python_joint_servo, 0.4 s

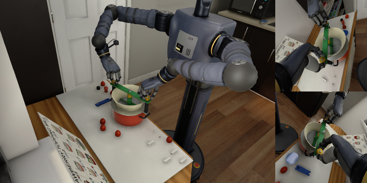R joints 91 60 -102 109 118 -56 -60, 435 -178 200, 0 0 -100, -13 99 0, 18, tips 15 29 124, 24 61 125, 6 64 125, -9 41 57, -21 41 52. L joints 103 36 -119 138 42 -53 77, 369 36 200, 0 1 -100, -71 71 0, 18, tips 15 -30 124, 24 -62 125, 5 -64 125, -9 -41 57, -21 -40 53. Torso joints 780. Camera 925 634 827, -51 -62 -59, -80 59 6
right.servo_j([1.580, 1.042, -1.787, 1.911, 2.065, -0.981, -1.052])
right.gripper.move(0.018)
right.move_thumb(0.015, 0.029, 0.124)
right.move_index(0.024, 0.061, 0.125)
right.move_middle(0.006, 0.064, 0.125)
right.move_ring(-0.009, 0.041, 0.057)
right.move_little(-0.021, 0.041, 0.052)
left.servo_j([1.802, 0.622, -2.076, 2.412, 0.736, -0.924, 1.336])
left.gripper.move(0.018)
left.move_thumb(0.015, -0.030, 0.124)
left.move_index(0.024, -0.062, 0.125)
left.move_middle(0.005, -0.064, 0.125)
left.move_ring(-0.009, -0.041, 0.057)
left.move_little(-0.021, -0.040, 0.053)
torso.move(0.780)

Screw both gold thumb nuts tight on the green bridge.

right.servo_j([1.647, 1.140, -1.884, 2.088, 1.730, -0.736, -0.422])
right.gripper.move(0.004)
right.move_thumb(0.018, 0.054, 0.116)
right.move_index(0.022, 0.050, 0.121)
right.move_middle(0.006, 0.051, 0.120)
right.move_ring(-0.010, 0.042, 0.056)
right.move_little(-0.022, 0.042, 0.051)
left.servo_j([1.991, 0.599, -2.288, 2.292, 1.051, -0.427, 0.713])
left.gripper.move(0.003)
left.move_thumb(0.017, -0.053, 0.115)
left.move_index(0.022, -0.051, 0.121)
left.move_middle(0.005, -0.052, 0.120)
left.move_ring(-0.010, -0.042, 0.057)
left.move_little(-0.021, -0.041, 0.052)
torso.move(0.781)
